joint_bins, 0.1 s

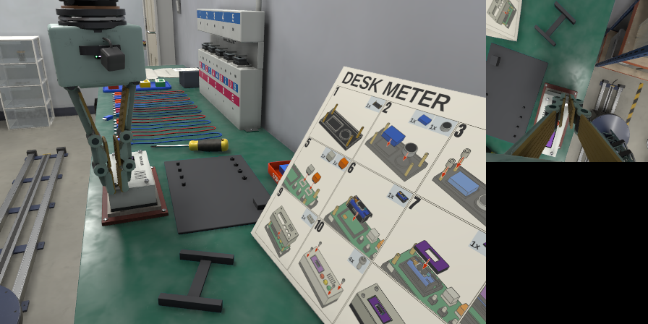R joints -14 40 108 0 32 45, 749 177 79, 0 0 -100, -52 -86 0, 8. Torso joints 146. Base. Camera 1214 -178 346, -48 79 -40, 85 52 1

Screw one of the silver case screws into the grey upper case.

128 128 129 128 127 159 8 128 128 128 128
